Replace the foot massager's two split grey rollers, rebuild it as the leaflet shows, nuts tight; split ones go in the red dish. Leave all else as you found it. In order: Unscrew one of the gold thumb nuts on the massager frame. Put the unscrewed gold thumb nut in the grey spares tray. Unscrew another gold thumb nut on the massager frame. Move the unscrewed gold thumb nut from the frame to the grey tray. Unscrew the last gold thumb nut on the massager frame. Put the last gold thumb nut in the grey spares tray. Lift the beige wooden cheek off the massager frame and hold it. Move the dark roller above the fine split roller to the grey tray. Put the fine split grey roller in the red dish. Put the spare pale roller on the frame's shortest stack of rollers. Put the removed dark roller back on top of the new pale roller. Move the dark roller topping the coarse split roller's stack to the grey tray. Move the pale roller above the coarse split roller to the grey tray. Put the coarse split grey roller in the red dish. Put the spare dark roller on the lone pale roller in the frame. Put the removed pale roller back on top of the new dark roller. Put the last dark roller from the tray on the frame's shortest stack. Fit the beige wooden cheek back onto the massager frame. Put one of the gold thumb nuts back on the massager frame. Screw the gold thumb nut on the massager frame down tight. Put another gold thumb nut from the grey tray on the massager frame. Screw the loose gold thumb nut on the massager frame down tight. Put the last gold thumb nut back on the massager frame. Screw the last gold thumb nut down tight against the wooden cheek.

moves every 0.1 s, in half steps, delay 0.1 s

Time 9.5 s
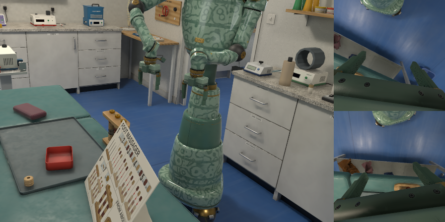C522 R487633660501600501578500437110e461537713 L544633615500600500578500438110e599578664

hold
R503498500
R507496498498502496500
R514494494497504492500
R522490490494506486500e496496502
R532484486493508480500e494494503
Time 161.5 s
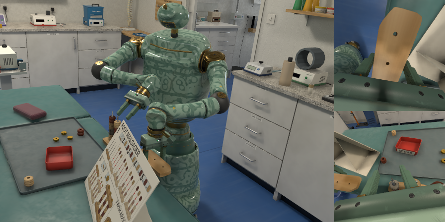C522 R463644576448557437422499563050e425610640 L501671528500600499417500445068e565613563

R501522501499498499500
R500546500
R499566501
R499576501
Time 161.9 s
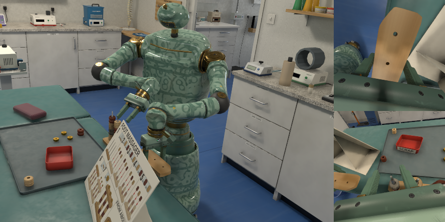C522 R463650576449557436422500563050e426614641 L501671528500600499417500445068e565613563

R500578503500498500500
R500570503
R501554501
R501536501
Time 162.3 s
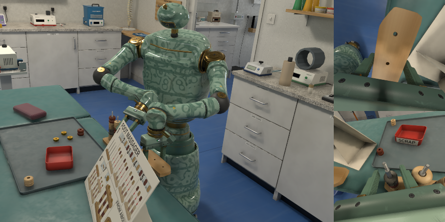C522 R463667576449557436422500562050e428620643 L501671528500600499417500445068e565613563

R500518503
hold
hold
R501498501500500500478
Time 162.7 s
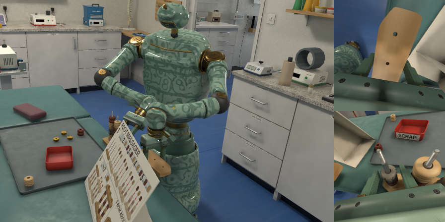C522 R463670576449557436421500562050e428621643 L501671528500600499417500445068e565613563

hold
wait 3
R500498500500500500495
hold
hold
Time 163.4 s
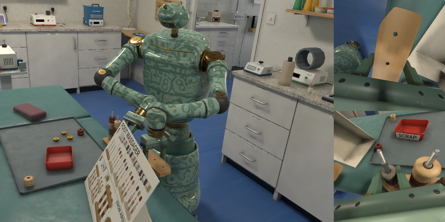C522 R463670576449557436421500562032e428621643 L501671528500600499417500445068e565613563

hold
R500484503
R500466503
R501446501500502500500e493478493
R500432500
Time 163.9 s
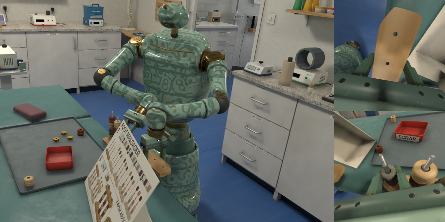C522 R463665577450558436422500562032e427618642 L501671528500600500417500445068e565613563

R501424501
R500424500
R499432499
R496442499500500500500
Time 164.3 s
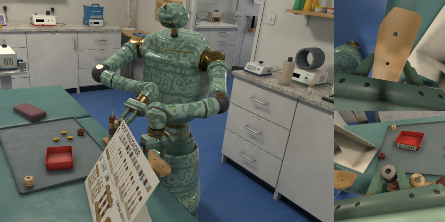C522 R463650576449558436422500562032e425613641 L501671528500600499417500445068e565613563

R485464492500496500500
R471484484501494499500
R446508476506488497500
R425524470508484494500
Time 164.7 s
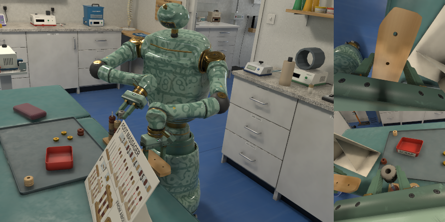C522 R459644574452559435420500560032e419608644 L501671528500600499417500445068e565613563

R409534463508480494500
R402542459508478494500
R399544460510476492500
R399546462510476492500
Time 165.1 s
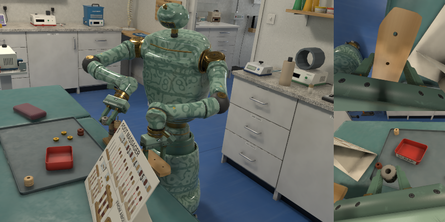C522 R439652565464565433412500547032e408605654 L501671528500600499417500445068e565613563

R399548465510478495500
R401554467510478495500
R405556468510478495500
R411556470508480497500
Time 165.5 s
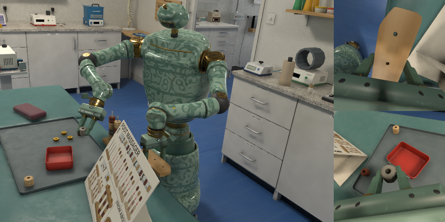C522 R418663556477571434405500532032e405605658 L501671528500600499417500445068e565613563

R431546478506486497500
R453532487503490500500
R476516494
hold
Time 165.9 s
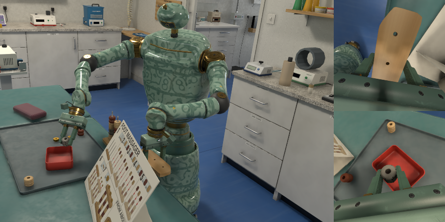C522 R404672551485574435403500523032e407607656 L501671528500600499417500445068e565613563

hold
hold
R495510485497500500500
R491520468494500500500
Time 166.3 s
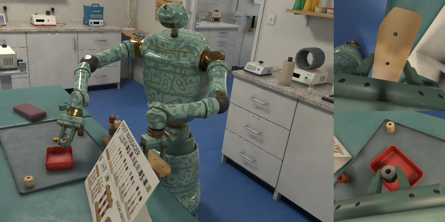C522 R404673550485573434403500523032e408608654 L501671528500600499417500445068e565613563

R492528458493500502500
R491532459493500502500
R494534473493500502500
R497534489
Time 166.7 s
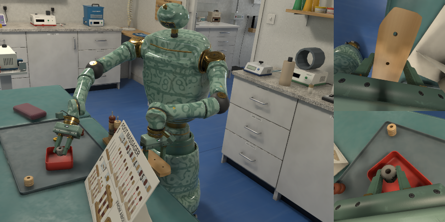C522 R402680542484570431403501523032e418614647 L501671528500600499417500445068e565613563

R499536499
R500534500
R503526500
R501518501500500500510
